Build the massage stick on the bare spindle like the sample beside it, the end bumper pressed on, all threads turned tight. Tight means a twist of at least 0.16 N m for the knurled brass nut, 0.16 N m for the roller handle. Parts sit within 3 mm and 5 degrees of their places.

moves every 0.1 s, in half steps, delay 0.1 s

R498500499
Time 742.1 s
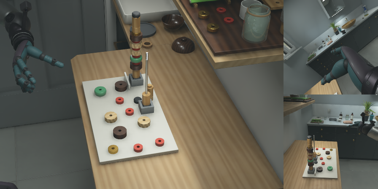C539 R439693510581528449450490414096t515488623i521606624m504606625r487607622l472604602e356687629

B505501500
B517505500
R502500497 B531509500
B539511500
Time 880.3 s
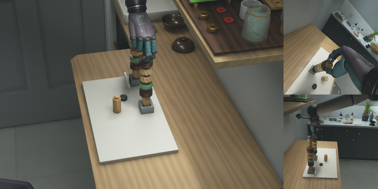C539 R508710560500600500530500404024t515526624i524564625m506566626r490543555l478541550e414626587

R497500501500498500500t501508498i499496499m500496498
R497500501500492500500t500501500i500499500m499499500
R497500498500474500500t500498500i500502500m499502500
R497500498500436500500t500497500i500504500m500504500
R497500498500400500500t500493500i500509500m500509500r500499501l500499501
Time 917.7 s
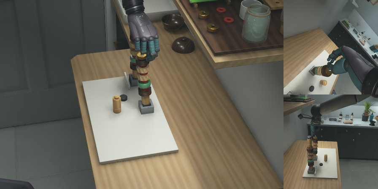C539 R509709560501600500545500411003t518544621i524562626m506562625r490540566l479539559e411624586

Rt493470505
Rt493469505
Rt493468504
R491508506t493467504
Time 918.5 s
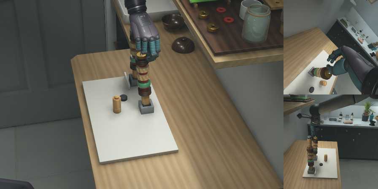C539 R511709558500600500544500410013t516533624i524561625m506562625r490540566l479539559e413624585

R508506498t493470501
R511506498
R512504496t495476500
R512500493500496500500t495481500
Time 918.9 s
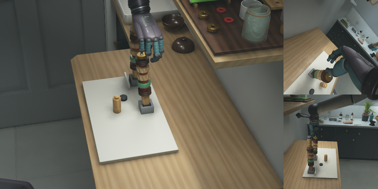C539 R513709557500600500544500410023t513523626i524561625m506562625r490540566l479539559e414626585

R512492493500490500500t496488500
R510480490500478500500t497500500
R507472490500464500500t500509500
R502470494501456498500t503518500
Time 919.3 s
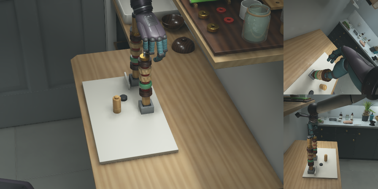C539 R515707556500600500553500415035t510511626i524561626m506562625r490540566l479539559e415624582

R497474498501454498500t505519499
R496482499499466497500t504515498
hold
R497496501500494500500t501504499
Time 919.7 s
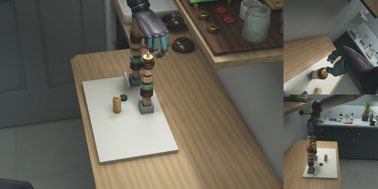C539 R515703556501600500569500428015t514531624i524561626m506562625r490540566l479539559e411619578

hold
hold
hold
hold
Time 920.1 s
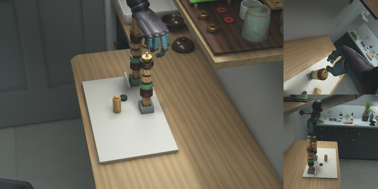C539 R515703556500600500569500428014t515532624i524561626m506562625r490540566l479539559e411619578

hold
R498498496
hold
hold
R498498496
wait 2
R493498500500498500500t500488500i500513500m500512500
R487498505t500486500i500514500m500513500
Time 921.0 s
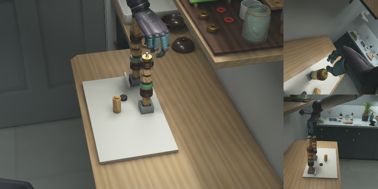C539 R516703556500600500569500428014t515532624i524561625m506562625r490540566l479539559e412618577

R476498510500496500500
R468498515500492500500m500504500
R464502517500490500500
R467512516500490500500
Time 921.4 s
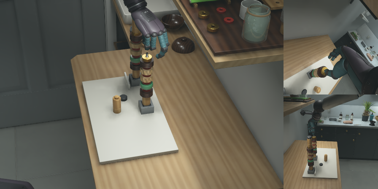C539 R513703557500600500571500430040t515519624i524574626m506574625r490540566l479539559e409617578

R474520514500490500500
R483528508500492500500
R491528503
R494526498
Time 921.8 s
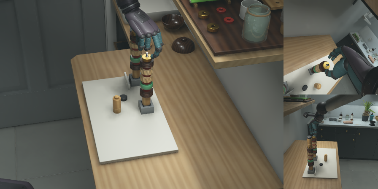C539 R509706560500600500575500434041t515518624i524575626m506575625r490540566l479539559e406615579

R497518498
R497512498
R498506499
hold
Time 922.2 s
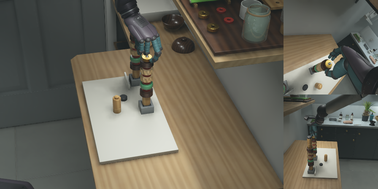C539 R508710560500600500576500434041t515518624i524575626m506575625r490540566l479539559e407616580

R498500499
hold
hold
R497500498t500512500i500488500m500488500
hold
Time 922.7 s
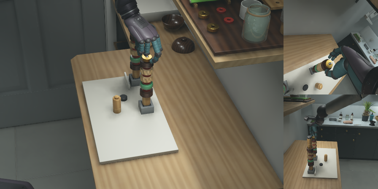C539 R508711560500600500575500434040t515519624i524574626m506574625r490540566l479539559e407616580

R497500498t500511500i500492500m500489500
R497500498t501500499i500498499m500499499
Rt502518495i498491497m500492496r500500499l500500499
Rt504535486i497482494m499484492r500500497l500500497
Rt506545478i496477491m499478489
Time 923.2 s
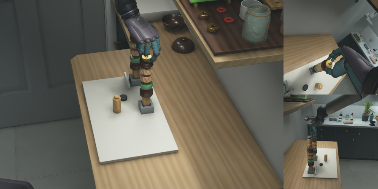C539 R508711560500600500575500434025t515526624i524565625m506566625r490540566l479539559e407616580

R497498498500504500500t505543478r500500497l501501497
R497498498500522500500t505543478i497475490m499477489r500500497
R497498498500544500500r500500497l501501498
R498498499500558500500r500500497l500500498
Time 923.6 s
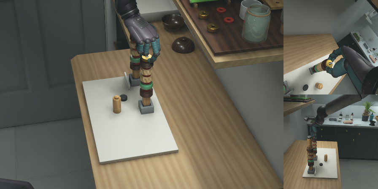C539 R508711560500600500571500430023t515528624i525565625m510566625r490540561l479540555e408618582

R498498499500560500500t506542479i495478491m495478489r500500497l500500498
R498498499500544500500t508538482i495482493m494479490r500501497l500500498
Rt511534486i495485495m495481492l500501498
R497498498t513531487i494486495
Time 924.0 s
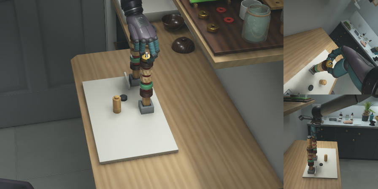C539 R508711560500600500549500413021t509528623i527562625m508566625r491540558l479541553e411623586

Rt513530488i495486495m499482492r499501499l500501499
Rt514529489m499483493
Rr499502499
R495498497500506500500t515530489
R495498497500516500500
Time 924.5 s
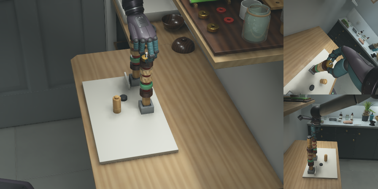C539 R508711560500600500546500411022t509528623i525563625m506566626r490542556l478542551e411624587

R495498497500524500500t515532487i496484494m499482492
R495498497500528500500
R495498497500524500500t516534486i496483494m499481492
Rt517536484i496483493m500480491
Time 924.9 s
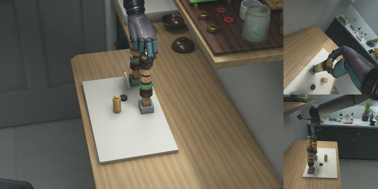C539 R508711560500600500538500407022t509528624i525563625m505567626r490543556l478542551e412626588

hold
Rt503532485i498488495m500476489
Rt493512495i499490497m500490497
Rt492508497i499490497m501495499
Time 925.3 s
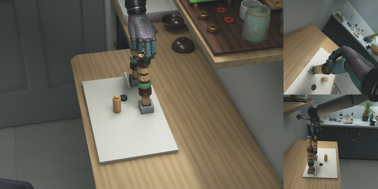C539 R508711559500600500531500405000t527550616i522555622m505552620r490543556l478542551e413627588

R497500505t490482508i501505502m502511506r500498507l501498506
Rt490478507i500510501m501518505
R499498504t490469506i501517501m501528503
R499496504t490464505i500514500m500516500r500500502l500500502
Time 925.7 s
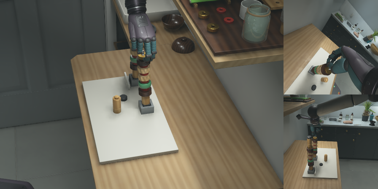C539 R508710559500600499531499405000t523548619i524561625m506561625r490541561l479540556e413627588

R500492507t490461504i500508500m500506499r500500502l500500502
R499490512t489460503m499498500r500500502
R498490513t489459502m500498500r500500502
Rt489457501m500499500l500499501
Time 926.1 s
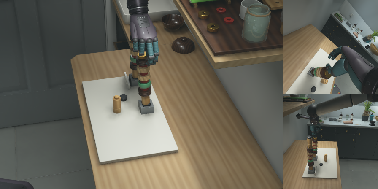C539 R510710557500600499530499405025t519535621i524575625m506575625r490541565l478540559e414628588

Rt489458500
hold
Rt502506501l501500500
R499498494500498500500t506522503
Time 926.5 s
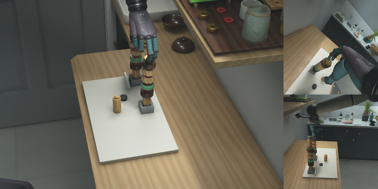C539 R509709561500600499531500405066t508493621i524575625m506575625r490541566l478539560e414628588

R496498495500484500500t506522502
R493498500498470499500
R492500502497458498500t502505500
R492500502495454497500t501502500
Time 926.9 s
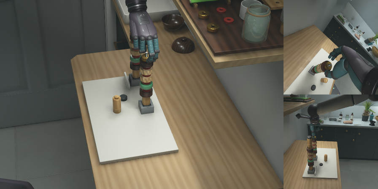C539 R509709560500600499540499408043t514517624i524575625m506575625r490541566l479539560e411625587

R493504500496452495500
R496506499498454496500
R496508499498458496500
R497506498497464498500
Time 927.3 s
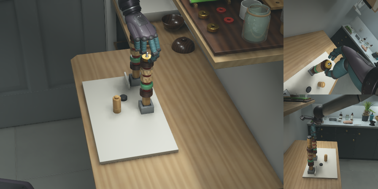C539 R508710560502600497560497420041t515518624i524575625m506575625r490541566l479539560e408620586

R497504498497474498500
R497504498498486499500
hold
hold
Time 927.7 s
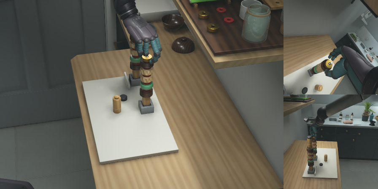C539 R508711560504600496573495432041t515518624i524575625m506575625r490541566l479539560e406618584

hold
Rt500505500i500495500m500494500
Rt500511500i500489500m500488500
Rt500511500i500489500m500488500
Rt500509500i500495500m500495500
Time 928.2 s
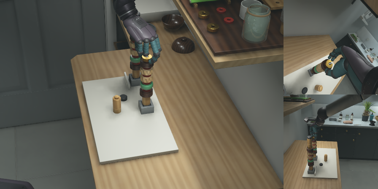C539 R508711560504600496573495432031t515523624i524570625m506569625r490541566l479539560e406618584

Rt500506498i499498499m500498498
Rt502520494i498492497m499491496r500500498l500500498
Rt503532488i498484495m499484493r500500497
Rt504534486i498482494m499483492r500500497l501500497
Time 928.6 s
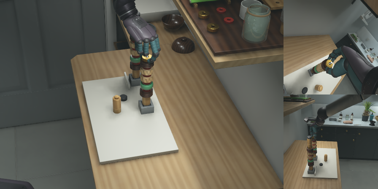C539 R508711560504600496573495432023t515527624i524566625m506565625r490541564l479539558e406618584

R497498498500502500500t504535485i497481493m499482492r500500497
R497498498500516500500r500500497l501501498
R498498499500530500500l500500498
R498498499501542498500r500501497l500500498
